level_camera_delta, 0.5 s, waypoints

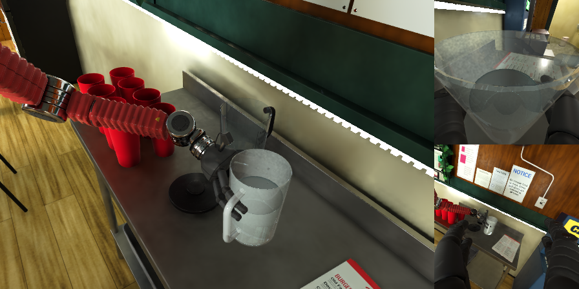R -248 120 -73, 62 7 78, 74 -37 -56, 126, tips 18 -74 147, 18 74 147, -18 74 147, -18 -74 147. L 104 517 499, 75 34 -57, -61 0 -79, 121, tips 18 66 147, 18 -71 146, -18 -67 146, -18 65 146. Camera 638, 2 60 80, 100 -3 0

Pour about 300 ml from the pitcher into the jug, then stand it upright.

R500500500 L500478500500500500484t500464503i500544505m500559496r500443496
